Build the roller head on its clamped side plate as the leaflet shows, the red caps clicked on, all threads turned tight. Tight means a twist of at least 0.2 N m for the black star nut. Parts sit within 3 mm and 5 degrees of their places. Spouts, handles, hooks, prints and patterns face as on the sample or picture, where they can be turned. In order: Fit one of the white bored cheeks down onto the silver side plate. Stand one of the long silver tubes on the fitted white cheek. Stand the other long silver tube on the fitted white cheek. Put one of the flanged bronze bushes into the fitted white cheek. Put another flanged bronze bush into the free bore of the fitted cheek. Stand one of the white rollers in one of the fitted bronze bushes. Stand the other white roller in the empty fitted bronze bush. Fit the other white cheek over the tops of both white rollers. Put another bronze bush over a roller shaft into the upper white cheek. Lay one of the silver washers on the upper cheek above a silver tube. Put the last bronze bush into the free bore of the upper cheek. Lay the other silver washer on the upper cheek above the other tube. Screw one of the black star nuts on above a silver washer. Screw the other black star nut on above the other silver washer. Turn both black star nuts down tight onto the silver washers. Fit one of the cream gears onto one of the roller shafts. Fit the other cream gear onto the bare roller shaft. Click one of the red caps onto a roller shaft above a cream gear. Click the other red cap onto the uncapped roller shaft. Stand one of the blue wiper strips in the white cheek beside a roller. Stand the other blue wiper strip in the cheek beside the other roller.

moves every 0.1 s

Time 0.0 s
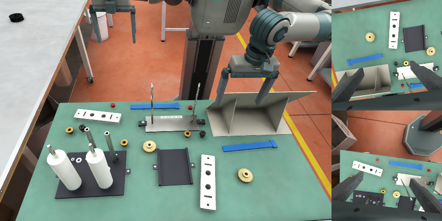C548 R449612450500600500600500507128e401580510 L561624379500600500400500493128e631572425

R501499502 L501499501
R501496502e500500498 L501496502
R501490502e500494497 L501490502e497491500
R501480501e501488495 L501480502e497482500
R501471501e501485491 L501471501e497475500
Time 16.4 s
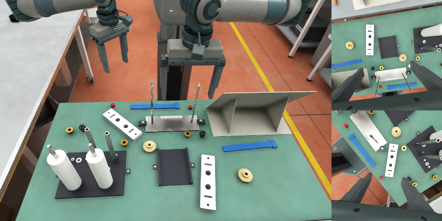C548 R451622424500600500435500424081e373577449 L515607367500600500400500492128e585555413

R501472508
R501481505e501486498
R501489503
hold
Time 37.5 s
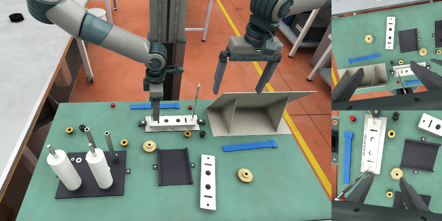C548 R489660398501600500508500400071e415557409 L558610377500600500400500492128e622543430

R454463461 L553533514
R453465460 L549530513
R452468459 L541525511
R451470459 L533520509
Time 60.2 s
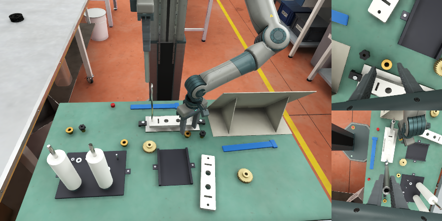C548 R482599419500600500508500400017e400510415 L528695403500600500417500444058e599597440

R510501502
R512502502
R512502502
R509503502
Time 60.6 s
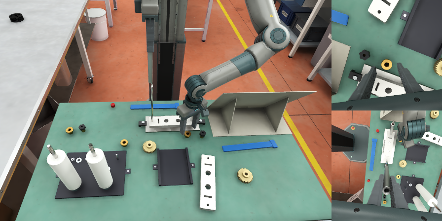C548 R485600419500600500508500400017e404510413 L528696403500600500417500444058e599597440

R505505502
R502508502
R500510502
R500510501
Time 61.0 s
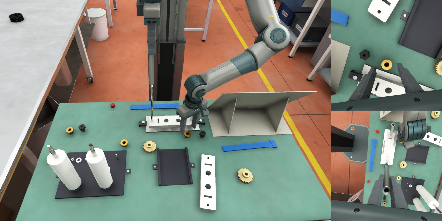C548 R486603419500600500508500400017e405512412 L528695403500600500417500444058e599597440

R500508501
hold
hold
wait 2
R500504502 L501503501
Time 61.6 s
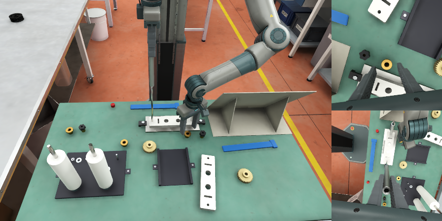C548 R486605419500600500508500400017e405514412 L528695403500600500417500444058e599597440

R500510501 L501508500500499500500
R500522501e503514496 L501515500
R500532501e504520495 L500518500
R500543501 L500517500
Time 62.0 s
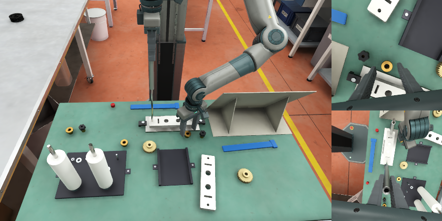C548 R486611419500600500508500400017e406517411 L529700403500600500418500443058e597599440

R500549502 L500513500
R500553502
R500554502 L500503501500500501460
R500555502e507540496 L500500502500500501460e499501501
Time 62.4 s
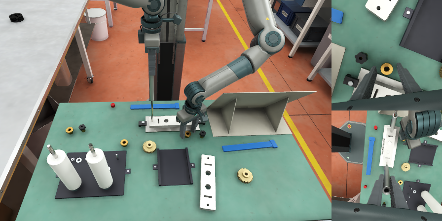C548 R486628419500600501508501400017e408529409 L528703403500600500418500443040e596601441

R500555502e507539497 L501499502500500500460e498499501
R500555502e508538499 Le498499500
R500554502e508539500 L500499501
R500551501e507537501
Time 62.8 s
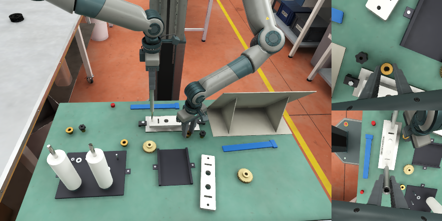C548 R486646419500600500508500400017e411542408 L529703403500600500418500443033e596601441

R500545501e506533502
R500537501e505526502
R500529502
R500521502
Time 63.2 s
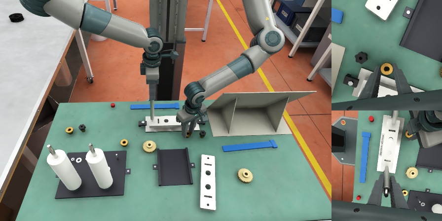C548 R486660419500600500508500400017e413552409 L529703403500600500418500443033e596601441

R500514502
R500507501
R500503501
hold
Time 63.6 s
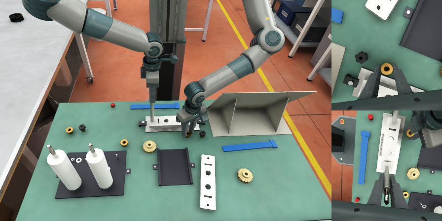C548 R486663419500600500508500400017e413554409 L529703403500600500418500443033e596601441

hold
R500502501500500500517
hold
hold
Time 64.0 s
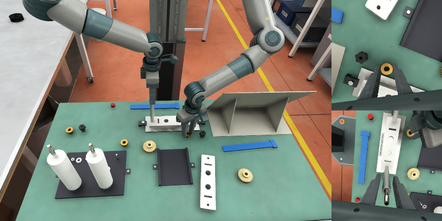C548 R486664419500600500508500400034e413555409 L529703403500600501418500443033e596601441

hold
R500496501
R500491501
R500481501 L500497501
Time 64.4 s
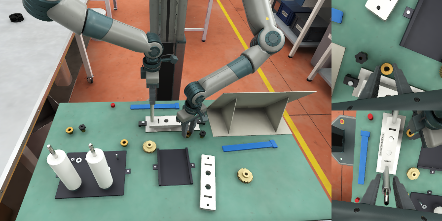C548 R486663419500600500508500400034e413554409 L529703403500600500418500443033e596601441

R500469501 L500492501
R500455501 L500482500
R500443501e494459497 L500471500
R500438502e492455498 L496466498
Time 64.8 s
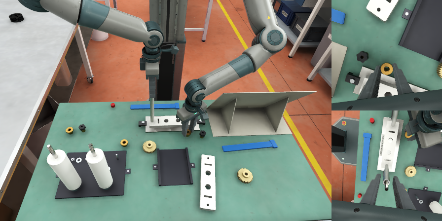C548 R486651419500600500508500400034e411546408 L528699403500600500418500443033e598599440

R498440501500499500500e491456500 L490468496500502500500
R492450500500497500500e487462504 L482475498500501500500
R484463498500495500500e478472507 L474481503500499500500
R471480495500493500500e471481511 L467485514500494500500
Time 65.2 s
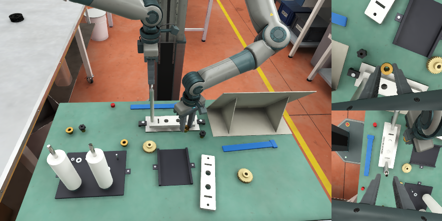C548 R484634419500600500510500401034e407533409 L524690402500600500417500444033e596595437

R459497493500491500500e461492516 L461486527500488500500
R448511491500490500500e453500521 L458486536500485500500
R441522490500489501500e447509525 L459490540500484500500
R438526489500488500500e446511529 L464493536500486500500
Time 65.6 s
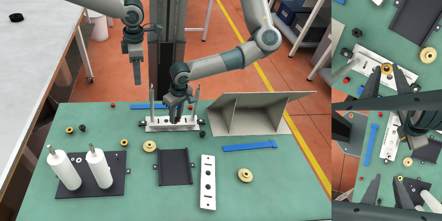C548 R469635416500600500521500402034e392531416 L511686412500600500426500432033e590599437

R437529488500488501500e448511530 L472498530500488500500
R437530488500487500500e449518535 L480506521500492501500
R437530489500487501500e450520537 L489517513500495501500
R437530489500488501524 L495522507
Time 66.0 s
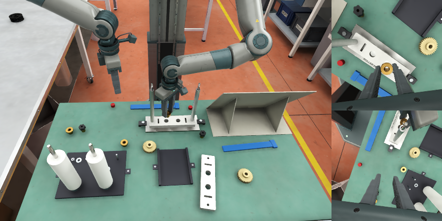C548 R448645412501600500535500406034e375537428 L503687420500600500435500424033e585604440

R437529489500488501500e460519537 L499520503500499500500
R437529488500488501500e462519538 L500513502
R437530489500487500500e468516535 L501507501
R437529488499487500500
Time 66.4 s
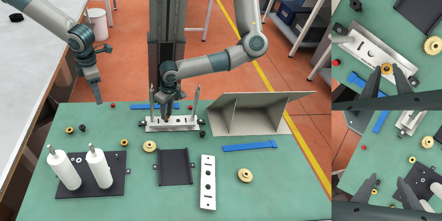C548 R427655409500600501548501412058e362543441 L503693421500600500435500424033e583606442

R437529489499487500500e477512530
R437529489499488501500e480514528
R438530489499488501500
R441535489500489501500
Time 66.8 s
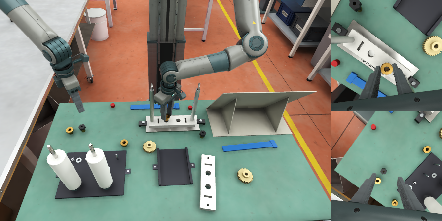C548 R406665405500600500560500420058e355546451 L503693421500600500435500424033e583606442

R448542490500489500500
R459549492500491500500
R472554495499493500500
R484551497499495501500
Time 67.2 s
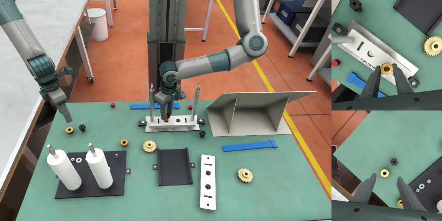C548 R391681403501600501568500427058e356553451 L503693420500600500435500424033e583606442

R492545500499497501500e517526486
R497534501e516520486
R499524502
R500514501
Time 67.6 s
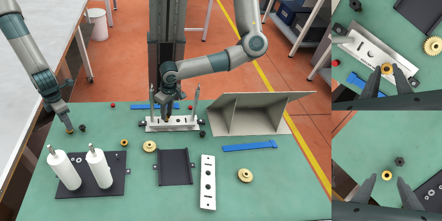C548 R388694402500600501570500428058e360560447 L503693420500600500435500424033e583606442

hold
hold
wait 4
R501498501
hold
